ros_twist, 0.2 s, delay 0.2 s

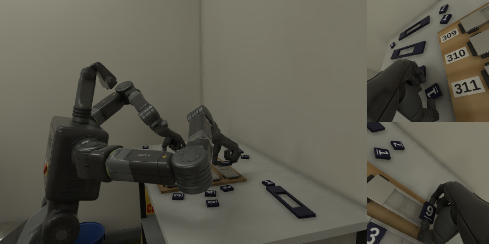R 553 -252 38, 0 0 -100, 98 -21 0, 19, tips 17 23 107, 17 69 108, 6 45 63, -10 42 56, -22 42 51. L 465 18 22, 0 0 -100, -100 -8 0, 23, tips 17 -21 107, 16 -73 108, 6 -44 74, -10 -40 66, -22 -39 60. Base. Camera -46 -1084 404, 45 88 -19, 89 -46 -3

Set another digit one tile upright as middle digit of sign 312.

right_twist: {linear: {x: 0.002, y: 0.000, z: -0.040}, angular: {x: 0.00, y: -0.01, z: -0.05}}
right_gripper: {position: 0.004}
right_thumb: {thumb_x: 0.000, thumb_y: 0.000, thumb_z: 0.000}
right_index: {index_x: 0.000, index_y: 0.000, index_z: 0.000}
right_middle: {middle_x: 0.000, middle_y: 0.000, middle_z: 0.000}
right_ring: {ring_x: 0.000, ring_y: 0.000, ring_z: 0.000}
right_little: {little_x: 0.000, little_y: 0.000, little_z: 0.000}
left_twist: {linear: {x: 0.002, y: -0.002, z: -0.047}, angular: {x: 0.00, y: 0.00, z: 0.00}}
left_gripper: {position: 0.023}
left_thumb: {thumb_x: 0.000, thumb_y: 0.000, thumb_z: 0.000}
left_index: {index_x: 0.000, index_y: 0.000, index_z: 0.000}
left_middle: {middle_x: 0.000, middle_y: 0.000, middle_z: 0.000}
left_ring: {ring_x: 0.000, ring_y: 0.000, ring_z: 0.000}
left_little: {little_x: 0.000, little_y: 0.000, little_z: 0.000}
cmd_vel: {linear: {x: 0.000, y: 0.000}, angular: {z: 0.00}}
